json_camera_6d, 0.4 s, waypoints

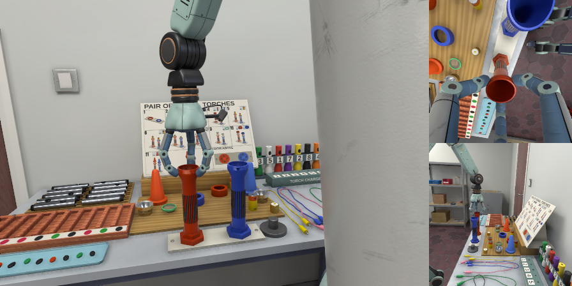R -59 58 583, 3 98 20, -7 20 -98, 44, tips 0 -29 146, 26 15 146, -26 16 146. Base. Camera 351, -3 -98 -19
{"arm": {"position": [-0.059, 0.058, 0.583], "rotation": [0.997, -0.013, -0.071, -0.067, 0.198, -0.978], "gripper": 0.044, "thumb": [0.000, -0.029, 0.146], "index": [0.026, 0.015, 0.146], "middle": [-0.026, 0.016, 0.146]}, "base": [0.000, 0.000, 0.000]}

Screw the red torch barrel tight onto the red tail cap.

{"arm": {"position": [-0.059, 0.058, 0.583], "rotation": [0.521, 0.153, -0.840, -0.853, 0.128, -0.506], "gripper": 0.029, "thumb": [0.000, -0.014, 0.141], "index": [0.007, 0.005, 0.138], "middle": [-0.008, 0.005, 0.138]}, "base": [0.000, 0.000, 0.000]}
